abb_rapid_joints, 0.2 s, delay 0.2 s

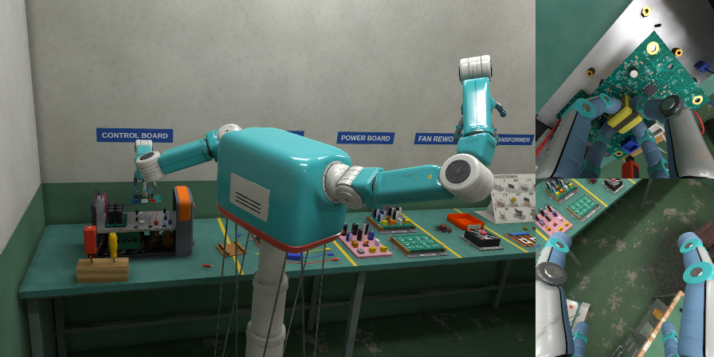R joints 31 107 30 101 -69 101 -33, 329 -453 793, 67 9 -74, -31 -87 -38, 126, tips 0 -73 123, 72 0 123, 0 72 123, -72 0 123. L joints -56 38 63 84 -114 91 -89, -124 732 269, 0 0 -100, 91 -42 0, 21, tips 0 16 122, 13 0 122, 0 -18 123, -15 0 123. Torso joints 662. Base. Camera -954 -1001 1011, 63 70 -32, 76 -65 8
T_ROB_R: MoveAbsJ [30.7,106.9,29.9,101.5,-69.5,101.5,-33.0], vmax, fine, tool0;
T_ROB_R: g_MoveTo 126.1;
T_ROB_R: Set_thumb [0.0,-72.6,123.2];
T_ROB_R: Set_index [72.4,0.0,123.3];
T_ROB_R: Set_middle [0.0,72.4,123.3];
T_ROB_R: Set_ring [-72.4,0.0,123.3];
T_ROB_L: MoveAbsJ [-56.0,38.3,63.4,83.6,-113.6,91.2,-89.3], vmax, fine, tool0;
T_ROB_L: g_MoveTo 20.7;
T_ROB_L: Set_thumb [0.0,16.2,122.3];
T_ROB_L: Set_index [13.5,0.0,122.3];
T_ROB_L: Set_middle [0.0,-17.9,122.9];
T_ROB_L: Set_ring [-14.8,0.0,122.5];
Set_torso [662.4];
Set_base [0.0,0.0,0.0];

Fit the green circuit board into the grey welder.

T_ROB_R: MoveAbsJ [30.7,106.8,29.9,101.5,-69.5,101.5,-33.0], vmax, fine, tool0;
T_ROB_R: Set_middle [0.0,72.3,123.3];
T_ROB_R: Set_ring [-72.3,0.0,123.3];
T_ROB_L: MoveAbsJ [-54.6,38.0,61.4,80.7,-114.8,88.5,-91.0], vmax, fine, tool0;
T_ROB_L: g_MoveTo 6.0;
T_ROB_L: Set_thumb [0.0,-15.6,97.5];
T_ROB_L: Set_index [-26.5,-1.0,84.3];
T_ROB_L: Set_middle [0.0,25.0,82.0];
T_ROB_L: Set_ring [26.2,0.0,82.6];
Set_base [0.1,0.0,0.0];
